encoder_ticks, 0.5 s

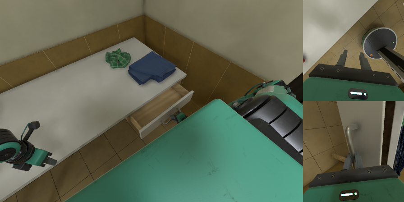R joints 10 65 -78 96 -55 -37 37, 402 -418 702, 77 7 -63, 63 6 78, 12. L joints 73 57 -96 124 71 -79 24, 443 238 964, 1 0 -100, -72 -69 0, 40. Torso joints 759. Base. Head -34 54. Camera 117 -42 1539, 48 -33 -82, -56 -83 0
2159,2787,1164,3143,1418,1630,2471,12,2883,2693,958,3464,2851,1150,2320,40,759,0,0,2048,1657,2668

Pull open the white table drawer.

2102,2816,1149,3174,1358,1583,2524,0,2883,2694,958,3466,2850,1150,2321,40,759,0,0,2048,1658,2668
